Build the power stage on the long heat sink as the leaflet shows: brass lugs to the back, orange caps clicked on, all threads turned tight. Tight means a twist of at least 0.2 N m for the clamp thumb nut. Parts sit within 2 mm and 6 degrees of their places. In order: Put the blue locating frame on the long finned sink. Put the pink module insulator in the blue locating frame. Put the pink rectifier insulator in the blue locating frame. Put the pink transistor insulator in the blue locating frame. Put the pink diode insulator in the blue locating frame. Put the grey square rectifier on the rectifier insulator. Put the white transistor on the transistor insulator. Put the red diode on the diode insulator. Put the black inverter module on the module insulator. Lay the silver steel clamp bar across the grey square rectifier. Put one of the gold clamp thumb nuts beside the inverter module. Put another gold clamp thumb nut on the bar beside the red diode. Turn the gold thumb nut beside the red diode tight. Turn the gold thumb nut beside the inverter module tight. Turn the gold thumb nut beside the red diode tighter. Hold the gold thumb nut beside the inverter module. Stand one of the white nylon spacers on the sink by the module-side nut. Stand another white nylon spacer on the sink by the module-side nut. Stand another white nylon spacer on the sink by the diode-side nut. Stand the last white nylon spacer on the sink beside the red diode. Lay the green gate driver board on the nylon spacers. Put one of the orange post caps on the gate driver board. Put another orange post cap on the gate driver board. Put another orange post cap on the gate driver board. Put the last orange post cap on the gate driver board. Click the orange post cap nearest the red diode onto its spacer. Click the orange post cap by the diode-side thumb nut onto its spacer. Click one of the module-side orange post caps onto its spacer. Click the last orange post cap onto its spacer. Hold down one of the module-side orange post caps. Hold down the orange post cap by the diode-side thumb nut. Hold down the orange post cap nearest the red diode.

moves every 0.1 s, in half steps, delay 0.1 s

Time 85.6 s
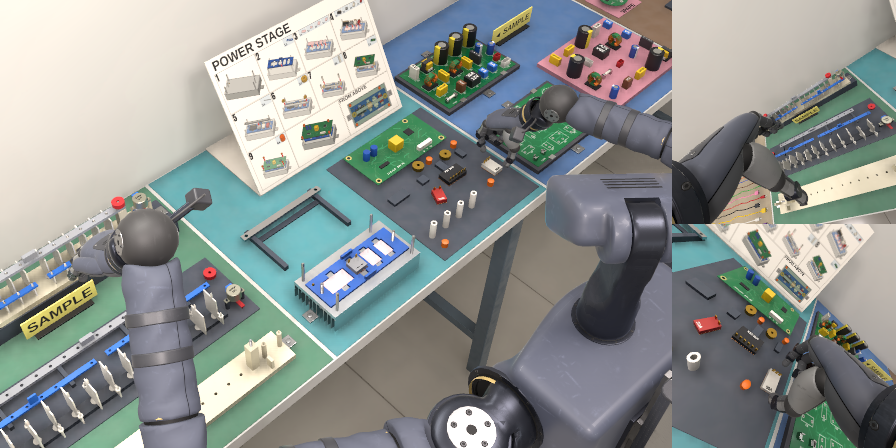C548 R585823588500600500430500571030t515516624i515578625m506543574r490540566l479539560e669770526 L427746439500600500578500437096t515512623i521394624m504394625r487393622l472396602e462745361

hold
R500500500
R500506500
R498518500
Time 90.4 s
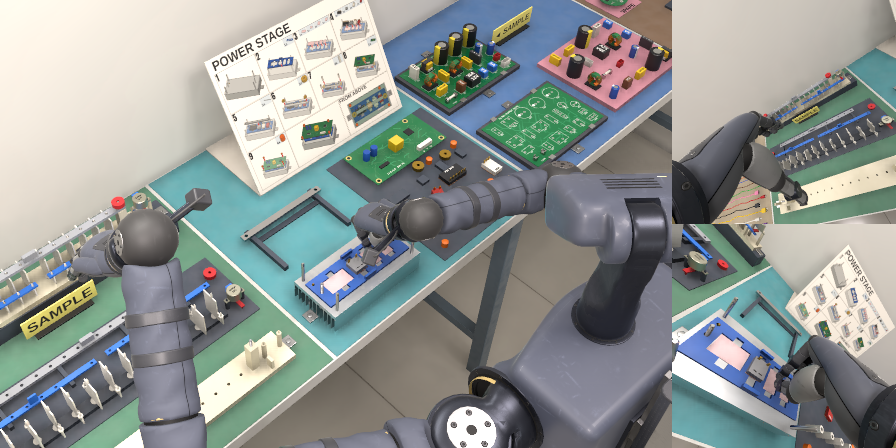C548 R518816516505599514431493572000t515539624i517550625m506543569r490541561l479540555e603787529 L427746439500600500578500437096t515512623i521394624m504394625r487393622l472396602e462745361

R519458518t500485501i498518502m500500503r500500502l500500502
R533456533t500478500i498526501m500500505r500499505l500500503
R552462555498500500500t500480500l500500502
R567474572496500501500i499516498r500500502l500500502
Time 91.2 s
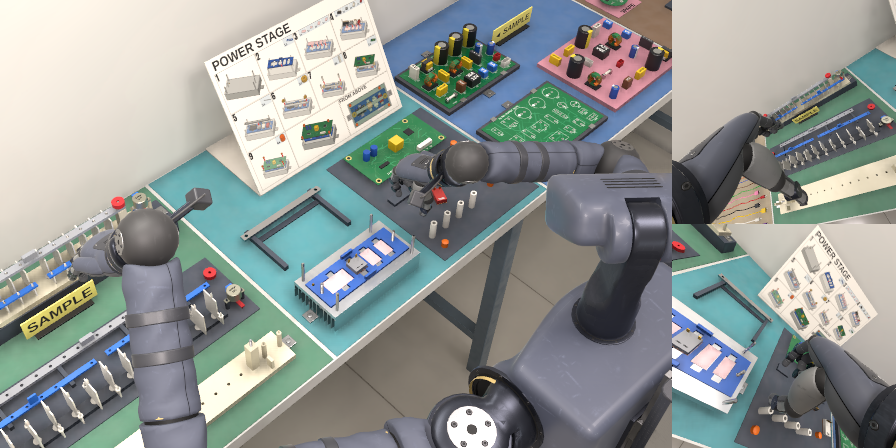C548 R540805541503599510431495572031t515515624i515578625m506543574r491540566l478539559e632778536 L427746439500600500578500437096t515512623i521394624m504394625r487393622l472396602e462745361

R577500580
R577500582496500501500
R575500583494498501500
R575502581494500501500
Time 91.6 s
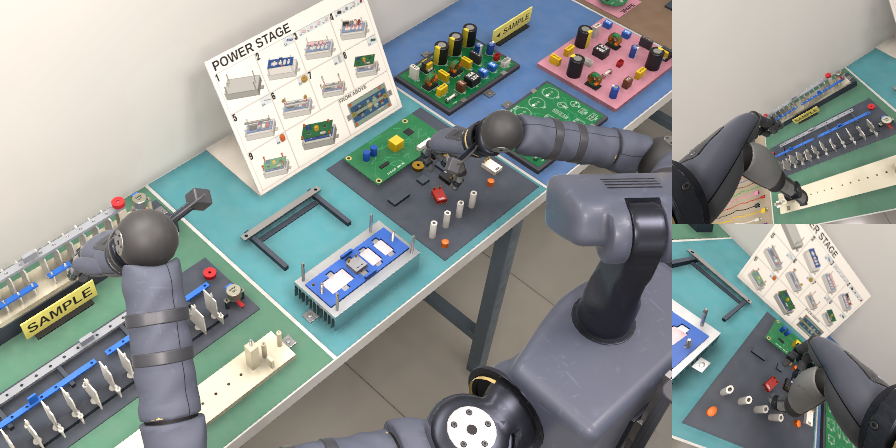C548 R557805558502600506430497572030t515516624i515578625m506543574r491540566l479539560e652774533 L427746439500600500578500437096t515512623i521394624m504394625r487393622l472396602e462745361

R575500581497500503500
R577502580497500503500e563470479
R577508580494500501500e551470482
R575520579494500501500
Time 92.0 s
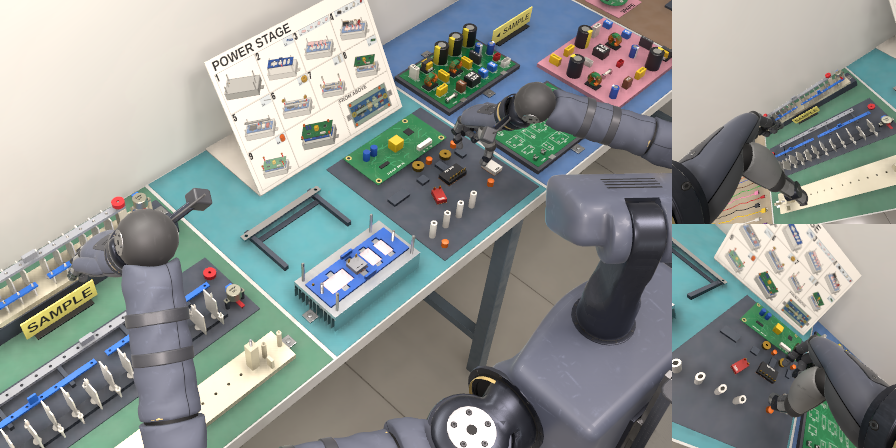C548 R573806575501600502430499572030t515516624i515578625m506543574r491540566l479539560e665768529 L427746439500600500578500437096t515512623i521394624m504394625r487393622l472396602e462745361

R562540567496500501500
R550558554498500500500
R533562535498500500500
R519558518
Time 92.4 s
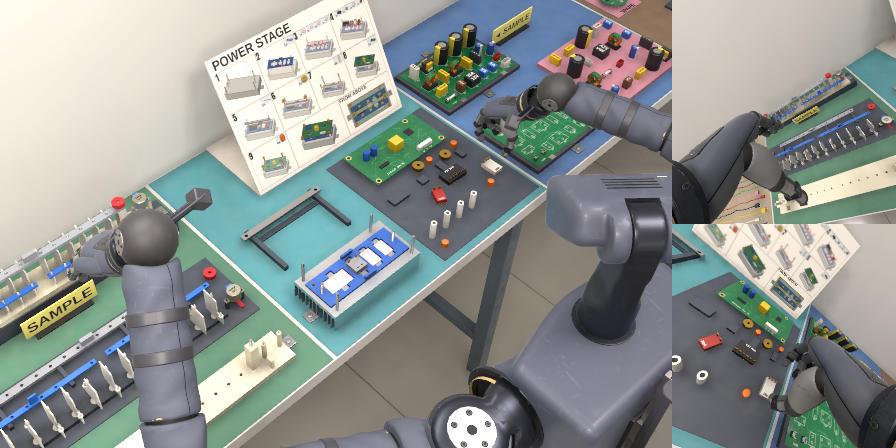C548 R584816587500600500430500572030t515516624i515578625m506543574r491540566l479539560e669768527 L427746439500600500578500437096t515512623i521394624m504394625r487393622l472396602e462745361

R506546507
R502532501
R500516500
hold
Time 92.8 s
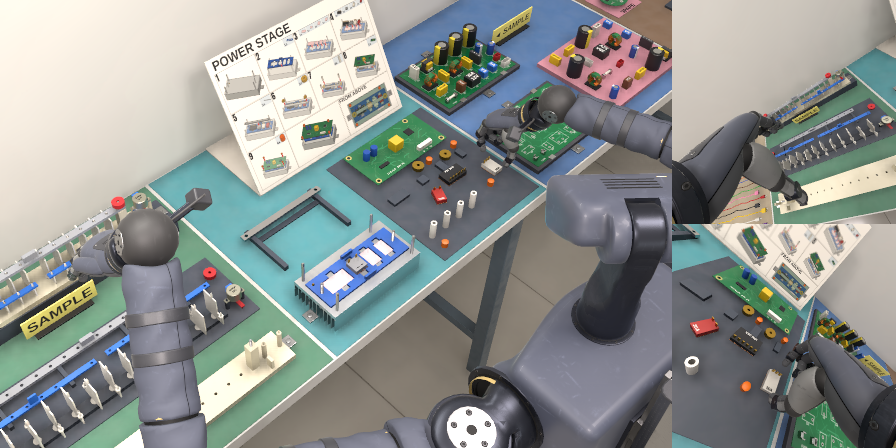C548 R585823588500600500430500572030t515516624i515578625m506543574r491540566l479539560e669769527 L427746439500600500578500437096t515512623i521394624m504394625r487393622l472396602e462745361

hold
hold
R500512500
R498524500
R498526500
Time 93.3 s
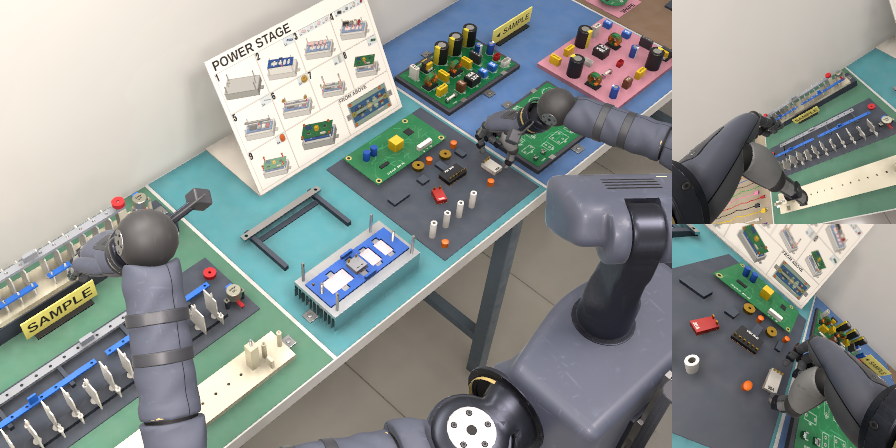C548 R585825587500600500430500572030t515516624i515578625m506543574r491540566l479539560e669770527 L427746439500600500578500437096t515512623i521394624m504394625r487393622l472396602e462745361

R498520500502498500500
R500516500
R500512500
hold
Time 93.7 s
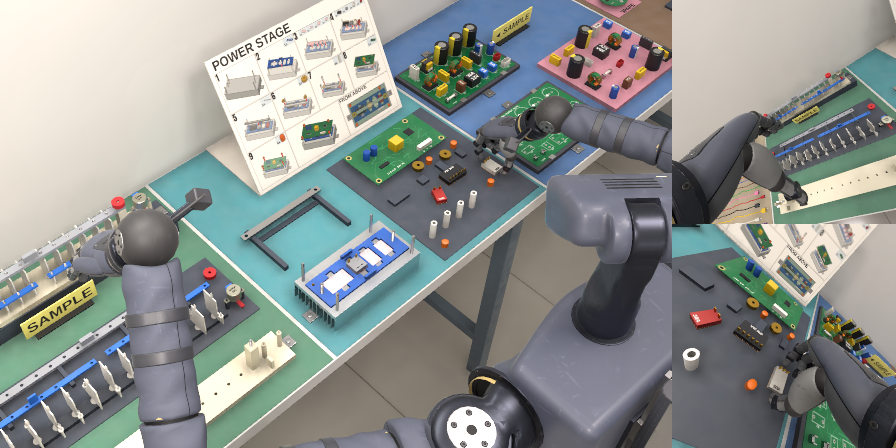C548 R584829588500600501430500571030t515516624i515578625m506543574r491540566l479539560e668771527 L427746439500600500578500437096t515512623i521394624m504394625r487393622l472396602e462745361

hold
hold
Rt500505500i500495500
hold
hold
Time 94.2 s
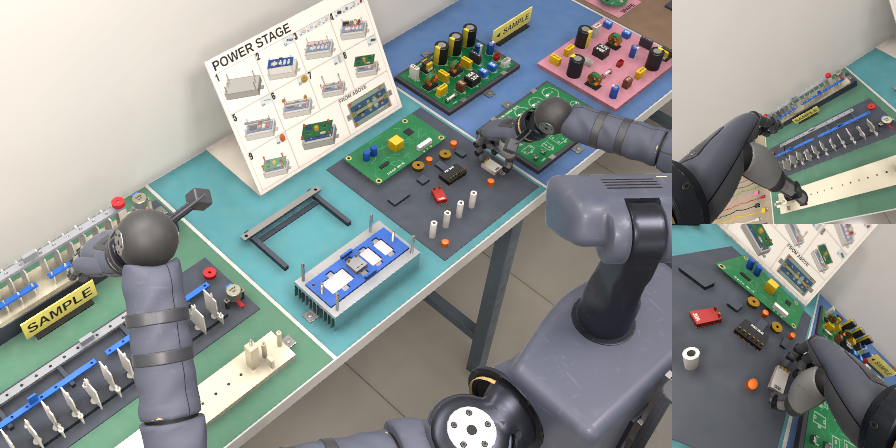C548 R584830588500600501430500571025t515519624i515575625m506543574r491540566l479539560e668772527 L427746439500600500578500437096t515512623i521394624m504394625r487393622l472396602e462745361

Rt500504500i500496500
Ri500496500
Rt500504500i500496500
Rt500501500i500498500
Rt501506499i501494499m500500499r499500498l500500498
Rt501509498i501490498m500500497r500500497
Rl500500497
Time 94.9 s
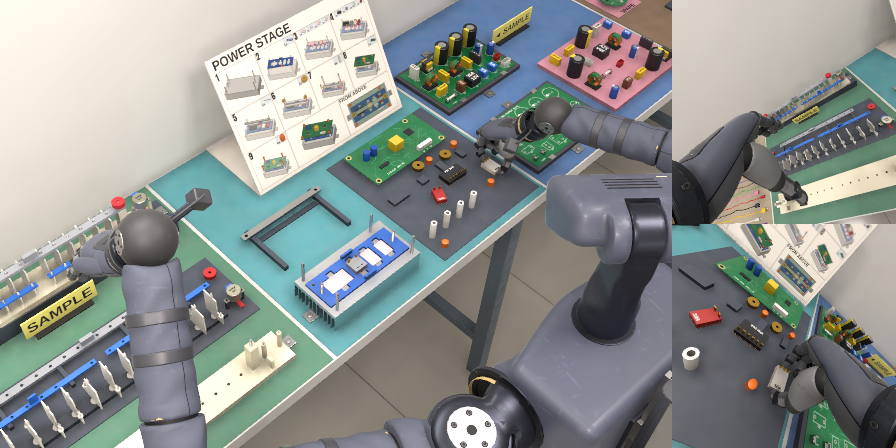C548 R584830588500600501430500571020t515522624i515572625m506543573r490540565l479540559e668772527 L427746439500600500578500437096t515512623i521394624m504394625r487393622l472396602e462745361

R500496500t501510498i501490498m500500497r500500497
R500492500m500500497r500500497l501500498
R500484500i501490498m500500497r500500497l501501498
R500480498m500500497r500500497l500500498
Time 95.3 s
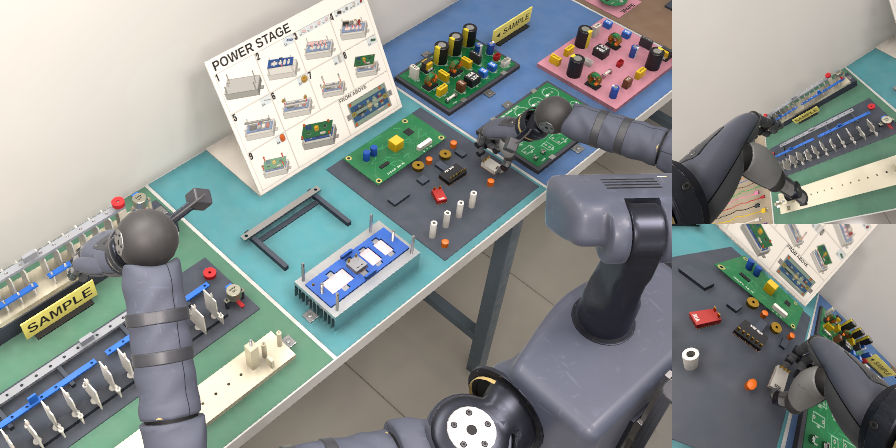C548 R584829588500600501430500571019t515523624i515571625m506543569r490540562l479540556e668771527 L427746439500600500578500437096t515512623i521394624m504394625r487393622l472396602e462745361

R500482498m500500497r500500497l500500498
R500490500
R500496500m500500497r500501498l500501498
hold
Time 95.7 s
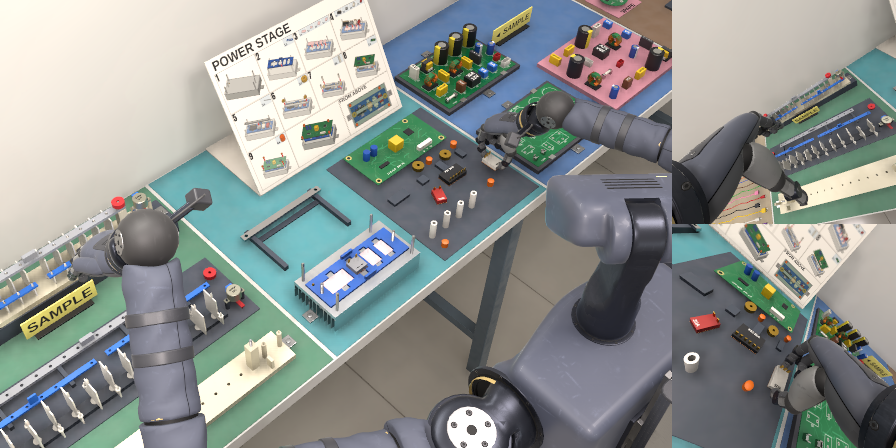C548 R584826588500600501430500571019t515523624i515571625m506543566r491540559l479540554e668770527 L427746439500600500578500437096t515512623i521394624m504394625r487393622l472396602e462745361

hold
Rt500510498m500501499r499501499l500501498
R500498500
R500486500
R498470499m500501499r500501499
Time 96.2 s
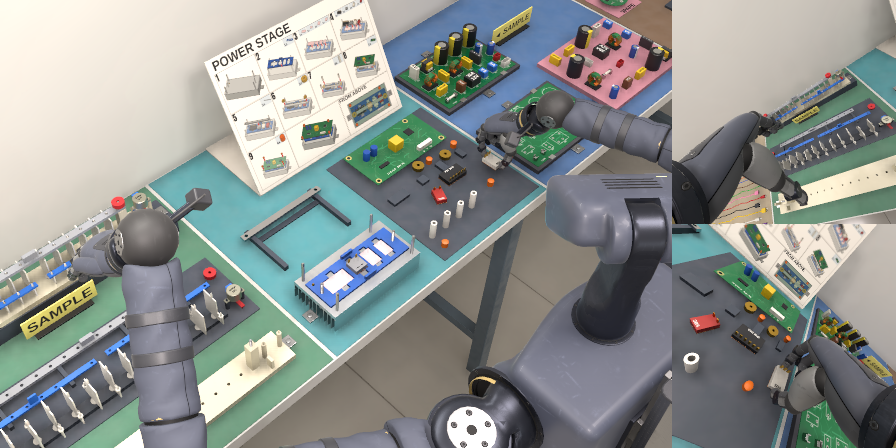C548 R584825588500600500430500571020t515523624i515571625m506544563r490541557l478542551e668770527 L427746439500600500578500437096t515512623i521394624m504394625r487393622l472396602e462745361

R492450494
R486438483
R466436463502500500500
R447444443
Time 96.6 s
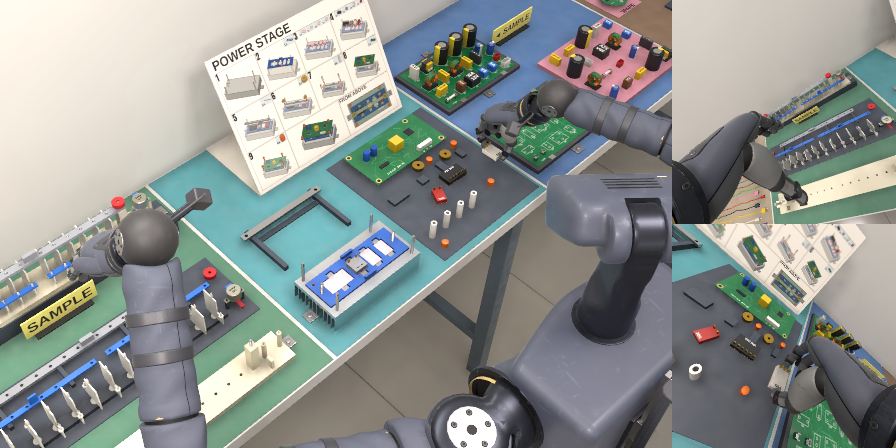C548 R582815585500600501430500571020t515523624i515571625m506545562r490542556l478542551e668768527 L427746439500600500578500437096t515512623i521394624m504394625r487393622l472396602e462745361

R433462428504500499500
R427482421504500499500e465510517
R425494419504500499500
R425498419504500499500
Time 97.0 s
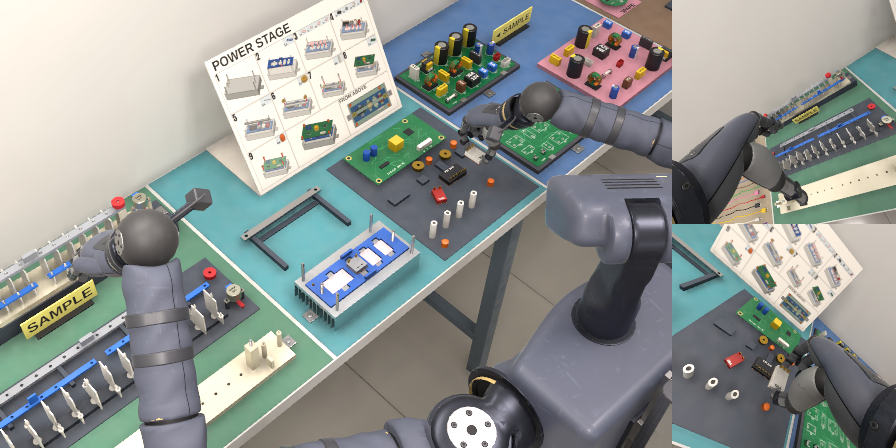C548 R568808570501600504430498571020t515523624i515571625m506545562r490542556l478542551e661770531 L427746439500600500578500437096t515512623i521394624m504394625r487393622l472396602e462745361

R425500419504500499500
R425500419504500499500
R425500419504500499500
R425500419506500501500
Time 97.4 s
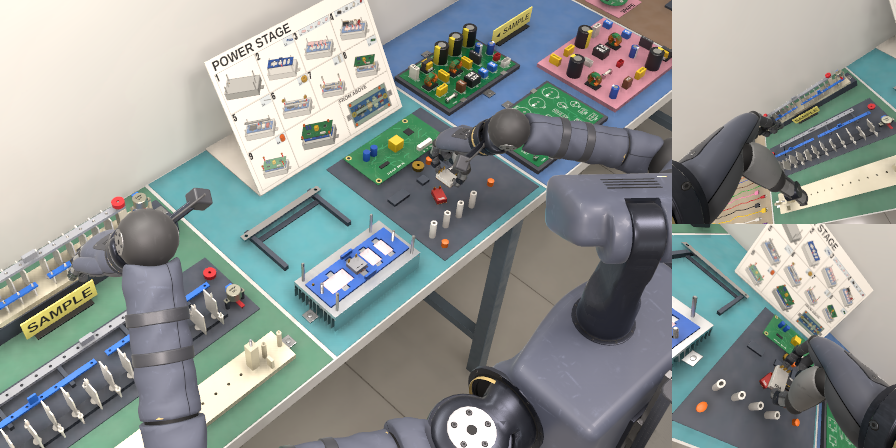C548 R554808555501600507430496571020t515523624i515571625m506545562r490542556l478542551e650775534 L427746439500600500578500437096t515512623i521394624m504394625r487393622l472396602e462745361

R425502419e409526507
R425500419504500499500e402518505
R427500419506500499500
R427500421
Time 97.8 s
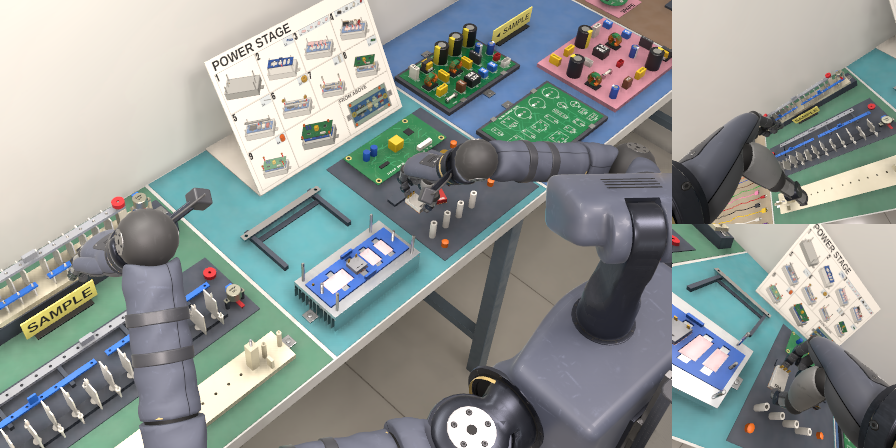C548 R538808538501599510430494571020t515523624i515571625m506545562r490542556l478542551e631781535 L427746439500600500578500437096t515512623i521394624m504394625r487393622l472396602e462745361

R430506424504500499500
R436510431504500499500
R448520445
R462530460
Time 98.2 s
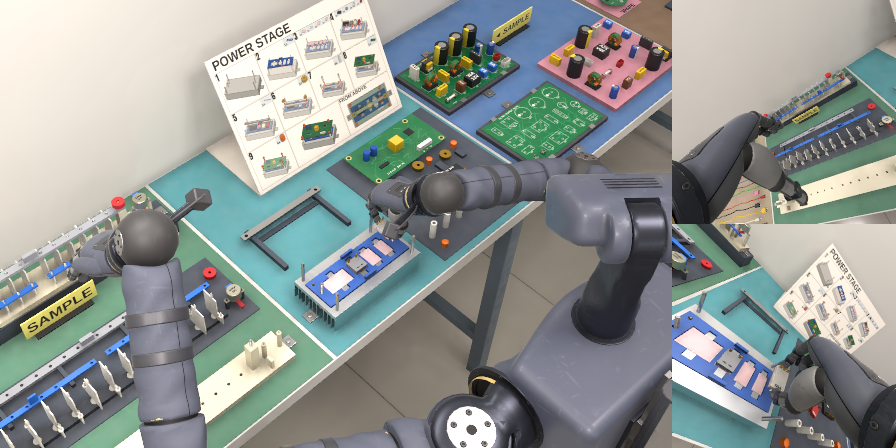C548 R523809522502599514430492571020t515523624i515571625m506545562r490542556l478542551e610785532 L427746439500600500578500437096t515512623i521394624m504394625r487393622l472396602e462745361

R480532478e481512490
R494526491e497506497
R500516498
hold
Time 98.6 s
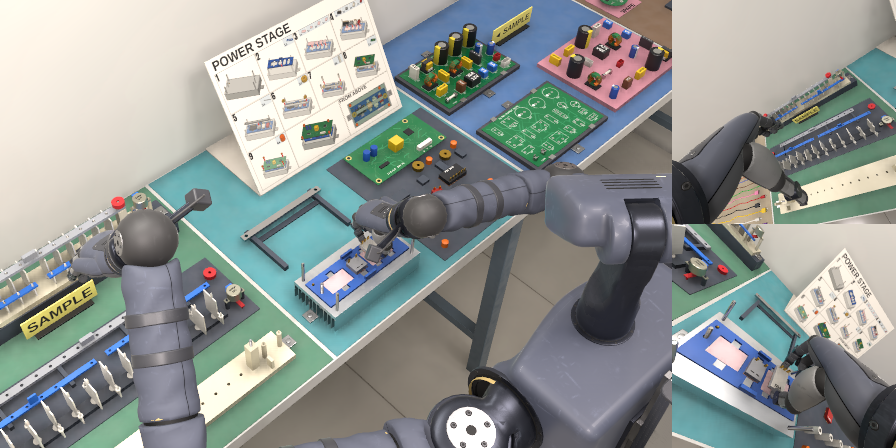C548 R518815517502599514430492571020t515523624i515571625m506545562r490542556l478542551e604788529 L427746439500600500578500437096t515512623i521394624m504394625r487393622l472396602e462745361

hold
hold
R500504500500502500500
R500508500500502498500
R502510500500502498500
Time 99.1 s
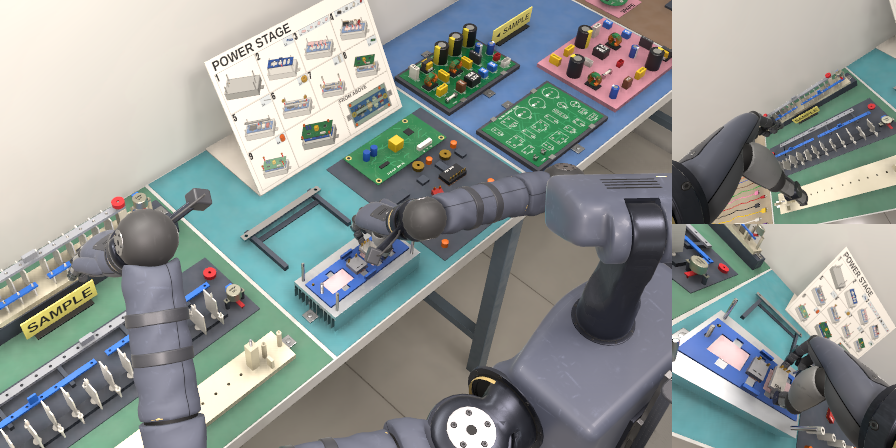C548 R517816516502599514431492572020t515523624i515571625m506545562r490542556l478542551e604788529 L427746439500600500578500437096t515512623i521394624m504394625r487393622l472396602e462745361

R502508500
R503506497
R503502497
R500500500494500493500
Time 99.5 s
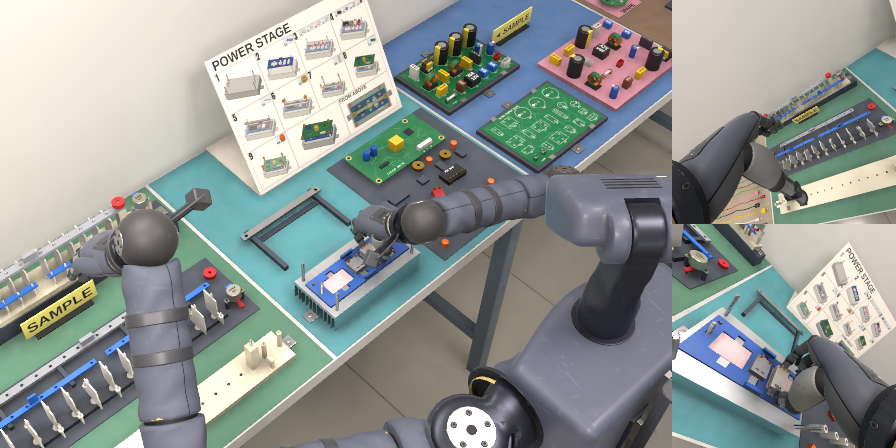C548 R518818516503599514431492572020t515523624i515571625m506545562r490542556l478542551e604789529 L427746439500600500578500437096t515512623i521394624m504394625r487393622l472396602e462745361

R497502503489500488500
R494500499490500492500
R496500499
R498500500495500505500
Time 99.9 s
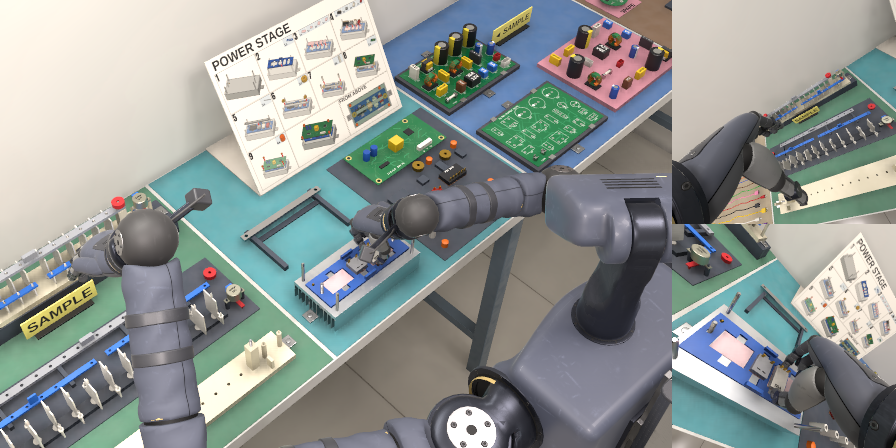C548 R517818516508599508431500572020t515523624i515571625m506545562r490542556l478542551e602788528 L427746439500600500578500437096t515512623i521394624m504394625r487393622l472396602e462745361

R502500501492500510500
R505500503488500511500
R505500505488500511500
hold
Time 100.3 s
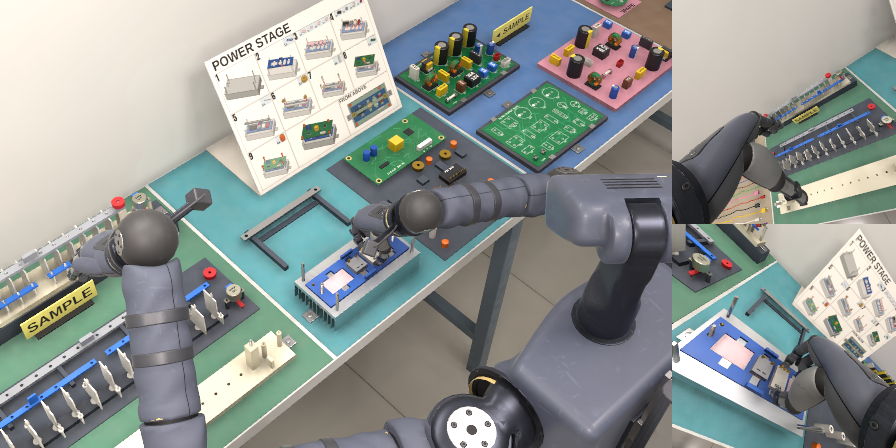C548 R517818516502600501431500572020t514523624i515571625m506545562r490542556l478542551e607790529 L427746439500600500578500437096t515512623i521394624m504394625r487393622l472396602e462745361

R501500504
hold
R500500502
hold
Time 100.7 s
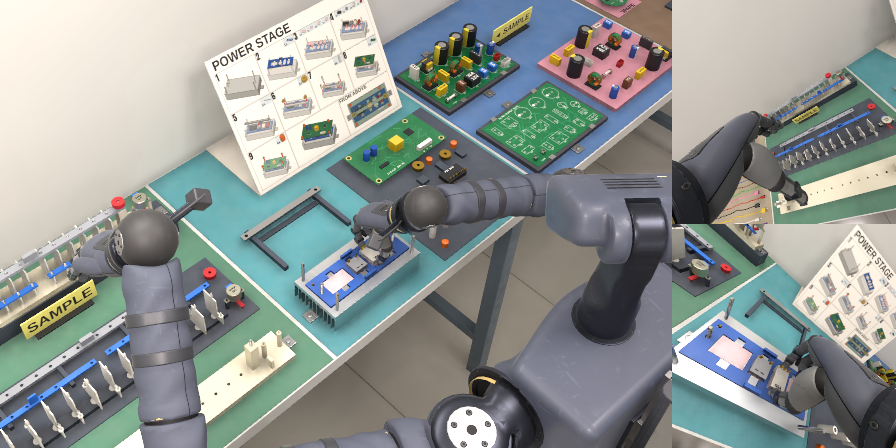C548 R518819517500600500431500572020t514523624i515571625m506545562r490542556l478542551e608791529 L427746439500600500578500437096t515512623i521394624m504394625r487393622l472396602e462745361

hold
Rt501507499i501492499r500501500
Rt500502500i500497500
Rt500499500i500501500r500499500
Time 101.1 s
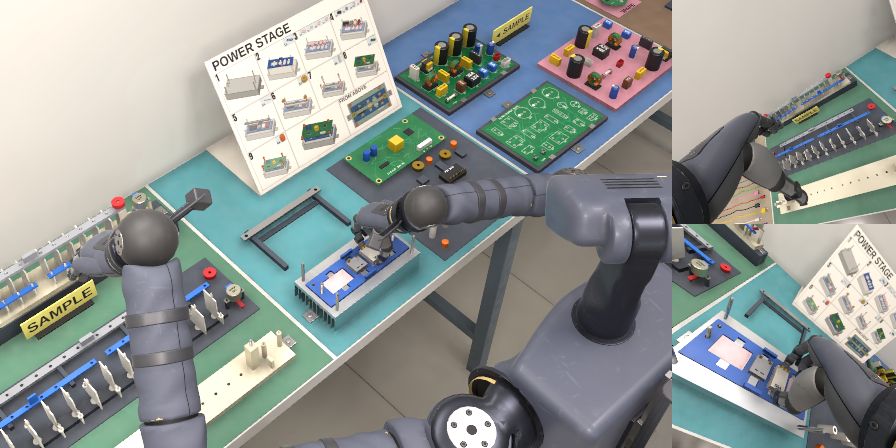C548 R518819517500600500431500572020t515523624i515571625m506545562r490542556l478542551e608791529 L427746439500600500578500437096t515512623i521394624m504394625r487393622l472396602e462745361

Rt500498500i500502500r500499500
Rt500497500i500504500
Rt500497500i500504500
Rt500497500i500504500
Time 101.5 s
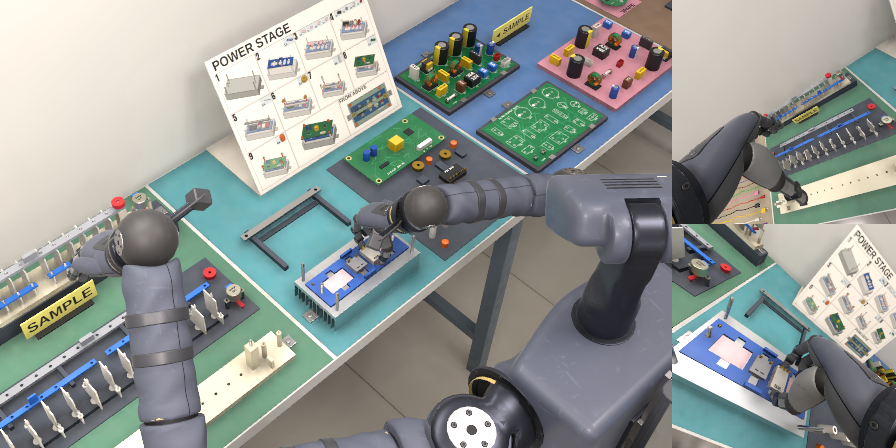C548 R518819517500600500431500572024t514520624i515573625m506545562r490542556l478542551e608791529 L427746439500600500578500437096t515512623i521394624m504394625r487393622l472396602e462745361

Ri500505500
hold
hold
R500498500
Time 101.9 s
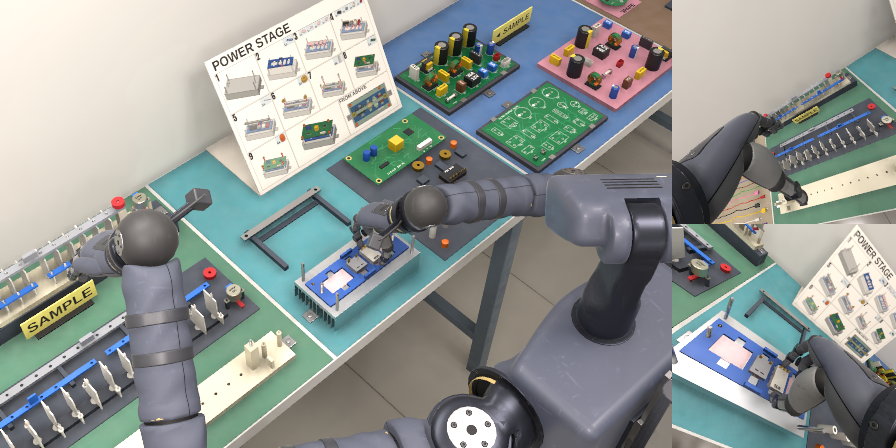C548 R518819517500600500431500572029t514518624i515578625m506545562r490542556l478542551e608791529 L427746439500600500578500437096t515512623i521394624m504394625r487393622l472396602e462745361

R500486500
R500472500i500499500m500499503r500499502l500499501
R500452500500504500500m500499506r500498503l500498505
R505442505501508498500t501499500r500499506l500499504
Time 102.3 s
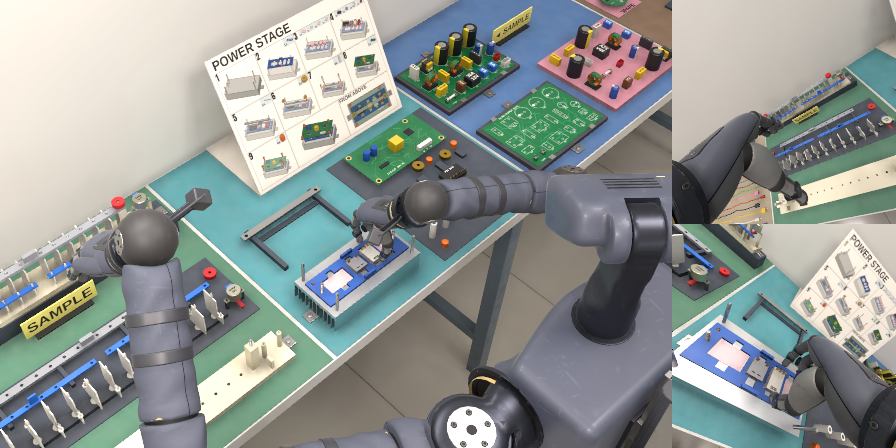C548 R518813517500600500432500573028t514517624i515577625m506544565r490540558l478540552e606788530 L427746439500600500578500437096t515512623i521394624m504394625r487393622l472396602e462745361

R522448530503512495500m500500506l501498504e502466516
R543466558502516493500m500500506r500500503l501499504
R558482577504518493500r500500502l501499504
R563494582504518493500m500500503r500500502
